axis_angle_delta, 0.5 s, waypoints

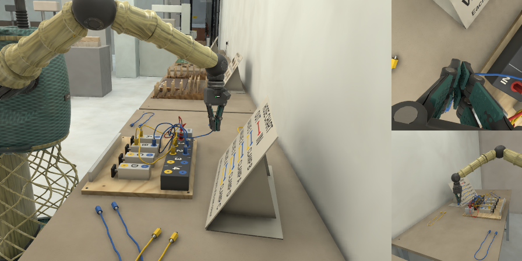R 840 -199 113, 2 -10 -99, -98 -22 0, 3. Base. Camera 748 -1374 501, 1 94 -33, 100 -1 3

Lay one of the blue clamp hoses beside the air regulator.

position: 0.1 -0.6 -6.3; rotation: 0.59 -0.74 0.31 0.1; gripper: 0.0
base: 0.0 0.0 0.0
